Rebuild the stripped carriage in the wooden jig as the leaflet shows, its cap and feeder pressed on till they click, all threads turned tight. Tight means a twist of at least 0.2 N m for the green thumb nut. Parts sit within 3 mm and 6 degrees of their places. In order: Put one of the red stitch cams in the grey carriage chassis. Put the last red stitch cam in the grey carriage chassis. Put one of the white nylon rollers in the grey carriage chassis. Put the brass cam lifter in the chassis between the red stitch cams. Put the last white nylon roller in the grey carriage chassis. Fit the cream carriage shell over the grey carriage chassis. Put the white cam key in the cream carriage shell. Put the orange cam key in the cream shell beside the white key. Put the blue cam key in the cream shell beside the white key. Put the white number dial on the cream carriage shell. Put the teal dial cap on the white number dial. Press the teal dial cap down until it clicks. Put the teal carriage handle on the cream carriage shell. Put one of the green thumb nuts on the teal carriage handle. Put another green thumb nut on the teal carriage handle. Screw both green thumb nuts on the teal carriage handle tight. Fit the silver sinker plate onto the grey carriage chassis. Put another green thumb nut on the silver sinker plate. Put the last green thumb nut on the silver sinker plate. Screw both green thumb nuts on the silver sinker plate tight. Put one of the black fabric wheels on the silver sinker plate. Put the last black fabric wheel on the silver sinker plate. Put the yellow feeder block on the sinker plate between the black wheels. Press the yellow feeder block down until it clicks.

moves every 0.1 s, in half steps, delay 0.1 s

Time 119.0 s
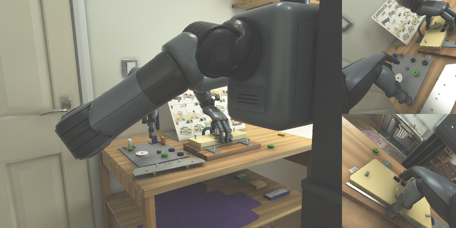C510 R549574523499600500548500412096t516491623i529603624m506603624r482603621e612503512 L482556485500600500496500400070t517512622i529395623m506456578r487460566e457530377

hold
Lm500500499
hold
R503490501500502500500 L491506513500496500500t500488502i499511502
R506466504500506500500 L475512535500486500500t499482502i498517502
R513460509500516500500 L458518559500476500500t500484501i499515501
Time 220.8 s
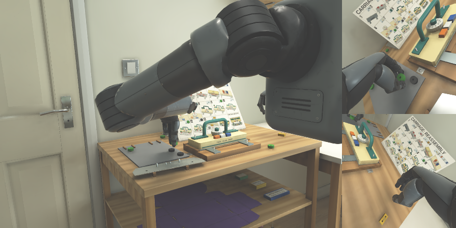C510 R613556557500600500413500550022t517528624i525566625m506566625r487540567e675484471 L502571502500600499504499400017t516473624i525437625m506440624r486457556e473521393

L574458541501506502500
L565466536
L554478531500504500500
L535502520
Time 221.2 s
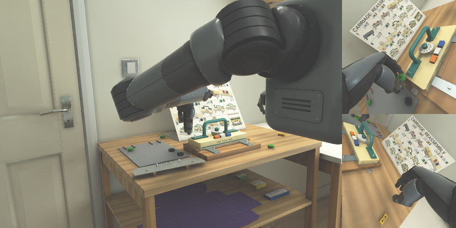C510 R614556557500600500413500550022t517528624i525566625m506566625r487540567e675484471 L518562510500600499500499400017t516473624i525437625m506440624r486457556e479518405

L516522510
L504520503
L502508499502500499500
hold
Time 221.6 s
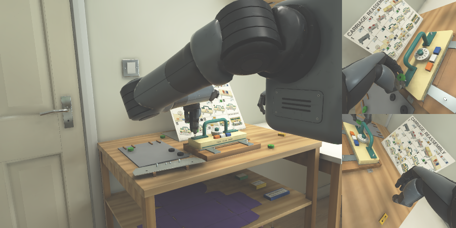C510 R614556557500600500413500550022t517528624i525566625m506566625r487540567e675484471 L523563513500600499499499400017t516473624i525437625m506440624r486457556e482519408

hold
L498506501
L498510501
L498512501
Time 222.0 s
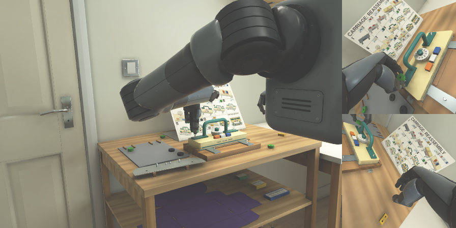C510 R614556557500600500413500550022t517528624i525566625m506566625r487540567e675484471 L523564513500600500499500400017t516473624i525437625m506440624r486457556e482519408

L498510501
L499508498
hold
L501504497t501488497m500503499
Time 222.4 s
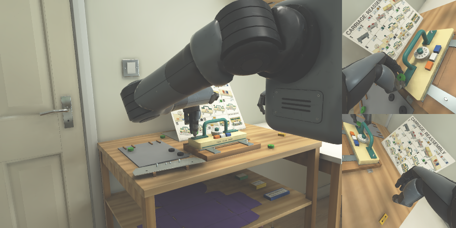C510 R613556557500600500413500550022t517528624i525566625m506566625r487540567e675484471 L522565514500600500499500400017t516473624i525437625m506440624r486457556e483520408

L502504499
L503504501
hold
L500502500
